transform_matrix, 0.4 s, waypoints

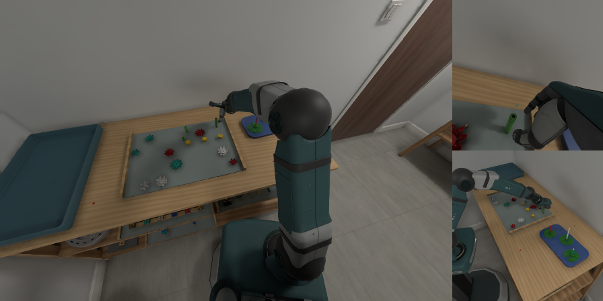R 640 277 76, 1 35 -94, 100 -4 0, 21, tips 15 22 124, 15 72 125, 6 43 74. Camera 14 180 616, 60 6 -80, 10 -99 0
matrix: 0.037 0.999 0.012 0.640 0.935 -0.039 0.351 0.277 0.352 -0.001 -0.936 0.076; gripper: 0.021; thumb: 0.015 0.022 0.124; index: 0.015 0.072 0.125; middle: 0.006 0.043 0.074

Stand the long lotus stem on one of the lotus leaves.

matrix: 0.019 1.000 0.005 0.640 0.936 -0.020 0.352 0.294 0.352 -0.002 -0.936 0.029; gripper: 0.015; thumb: 0.015 0.027 0.124; index: 0.015 0.065 0.125; middle: 0.006 0.044 0.074
